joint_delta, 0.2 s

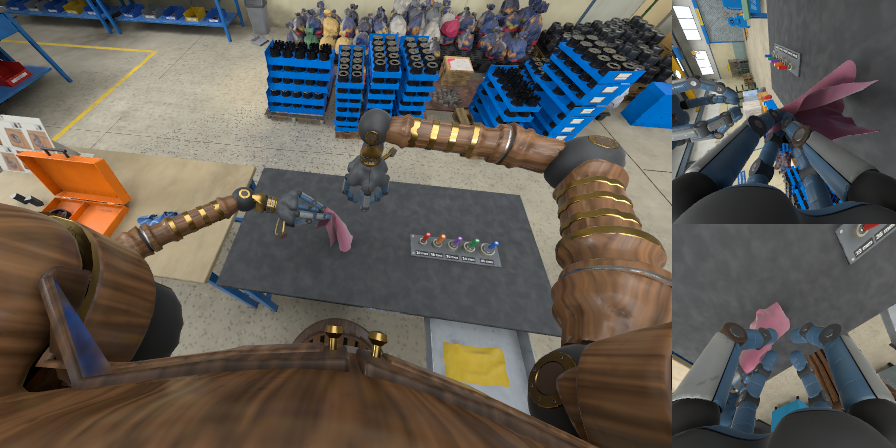R joints 29 82 -96 111 80 -88 -103, 580 -14 1114, -1 -1 -100, -99 -10 1, 32, tips 0 -26 179, 26 0 179, 0 26 179, -26 0 179. L joints 82 60 -118 110 124 -40 -42, 544 121 1037, 15 -92 -36, -71 15 -69, 0, tips 0 6 182, 13 0 184, -3 -11 184, -14 -3 182. Torso joints 515. Base. Camera 104 12 1743, 50 7 -86, 15 -99 0

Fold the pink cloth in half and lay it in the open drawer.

R510500497509498501574501t500500500i500500500m500500500r500500500 L463572505541451535590500t500479489i469500480m502531481r528503483 B500500500
